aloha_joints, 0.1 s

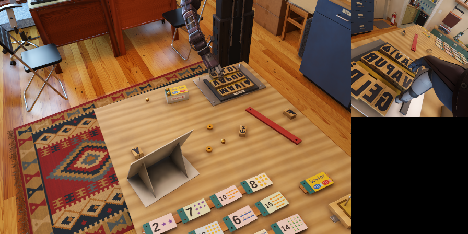R joints 3 53 -4 71 83 -49 -27, 441 -431 80, -2 23 -97, 100 9 0, 74, tips 13 -4 105, 20 82 105, 5 83 105, -9 34 55, -18 33 49. Torso joints 848. Base. Camera 1556 -1052 1005, -68 23 -70, 38 92 -7
[0.058, 0.934, -0.074, 1.239, 1.457, -0.854, -0.469, 0.92, 0.013, -0.004, 0.105, 0.020, 0.082, 0.105, 0.005, 0.083, 0.105, -0.009, 0.034, 0.055, -0.018, 0.033, 0.049, 0.848, 0.000, 0.000, 0.000]

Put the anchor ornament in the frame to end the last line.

[0.060, 0.933, -0.077, 1.240, 1.452, -0.853, -0.464, 0.93, 0.013, -0.004, 0.105, 0.020, 0.082, 0.105, 0.005, 0.082, 0.105, -0.009, 0.034, 0.056, -0.018, 0.033, 0.050, 0.848, 0.010, 0.005, -0.012]
